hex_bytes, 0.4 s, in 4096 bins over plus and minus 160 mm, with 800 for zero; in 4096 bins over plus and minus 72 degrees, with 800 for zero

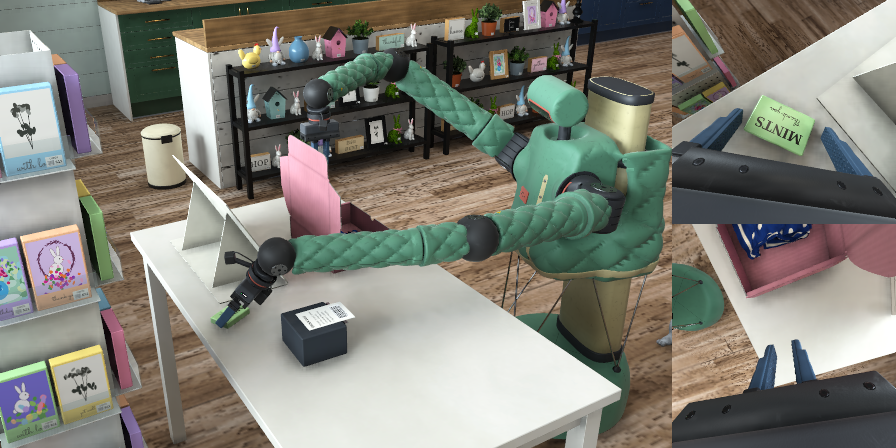R -64 767 2106, 1 100 -5, -93 -1 -38, 22. L -273 930 1515, -58 79 21, 34 0 94, 110. Base. Camera 954, -1 42 91, 100 2 0

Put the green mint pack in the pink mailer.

79583579F7758C0BD2CBD7FE7FF851800800800011800800800
